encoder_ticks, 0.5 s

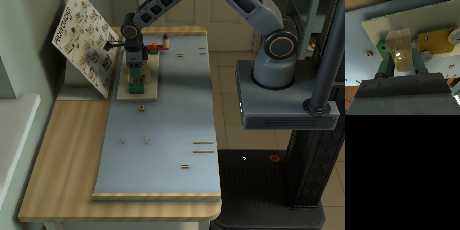R joints 5 39 93 0 48 -5, 558 -39 97, 0 0 -100, 2 -100 0, 43. Torso joints 518. Base. Camera 375 1151 1025, 3 -71 -70, -100 -2 -2
2100,2491,3106,2049,2594,1985,43,518,0,0,2048

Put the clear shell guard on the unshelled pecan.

2099,2512,3109,2049,2567,1986,33,518,0,0,2048
